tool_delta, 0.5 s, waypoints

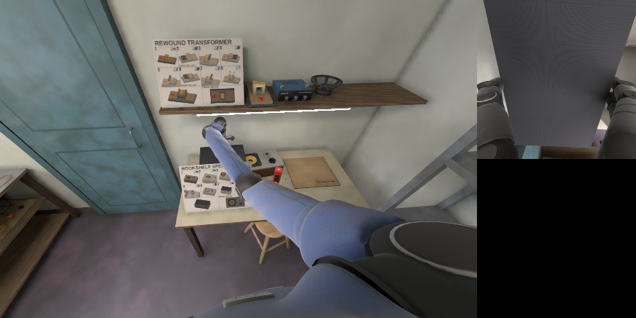R -111 821 866, -1 100 1, 11 2 -99, 152, tips 0 -103 169, 15 103 170, -15 103 170. Base. Head -20 44. Camera 1754, 0 70 71, 100 0 0

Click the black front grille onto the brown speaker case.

R629502501499500495499t500513506i500489505m500491505 B500500500
